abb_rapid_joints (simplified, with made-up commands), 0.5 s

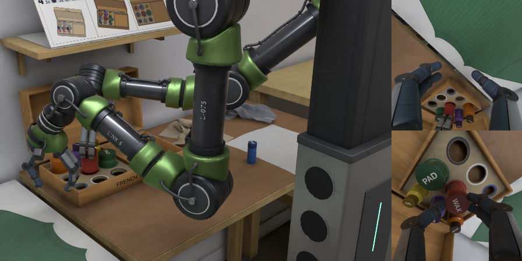R joints -47 42 54 -39 -84 -94, 585 220 923, 8 11 -99, -81 59 0, 36, tips 0 -27 145, 12 27 146, -12 26 146. L joints 26 -5 128 -10 -85 -162, 420 400 952, 3 -4 -100, 70 71 -1, 56, tips 0 37 145, 12 -36 147, -12 -36 147. Torso joints 656. Base. Camera -590 818 1527, 70 -59 -39, -64 -77 1
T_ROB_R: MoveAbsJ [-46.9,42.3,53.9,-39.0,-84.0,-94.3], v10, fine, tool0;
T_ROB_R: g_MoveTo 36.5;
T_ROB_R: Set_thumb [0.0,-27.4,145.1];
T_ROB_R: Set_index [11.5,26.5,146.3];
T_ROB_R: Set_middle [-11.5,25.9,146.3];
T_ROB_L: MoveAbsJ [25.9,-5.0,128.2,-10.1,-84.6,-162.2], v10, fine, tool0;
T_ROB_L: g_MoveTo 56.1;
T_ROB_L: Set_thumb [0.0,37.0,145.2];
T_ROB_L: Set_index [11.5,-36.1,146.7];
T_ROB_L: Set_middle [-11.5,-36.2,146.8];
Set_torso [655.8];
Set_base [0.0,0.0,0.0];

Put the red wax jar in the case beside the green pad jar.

T_ROB_R: MoveAbsJ [-46.5,42.5,52.9,-38.6,-83.0,-94.0], v10, fine, tool0;
T_ROB_R: g_MoveTo 21.6;
T_ROB_R: Set_thumb [0.0,-13.7,141.7];
T_ROB_R: Set_index [11.5,13.1,142.6];
T_ROB_R: Set_middle [-11.5,14.8,142.9];
T_ROB_L: MoveAbsJ [25.8,-5.0,128.2,-10.1,-84.6,-162.1], v10, fine, tool0;
T_ROB_L: g_MoveTo 55.9;
T_ROB_L: Set_thumb [0.0,37.5,145.2];
T_ROB_L: Set_index [11.5,-36.4,146.6];
T_ROB_L: Set_middle [-11.5,-36.5,146.7];
Set_base [0.0,0.1,0.0];
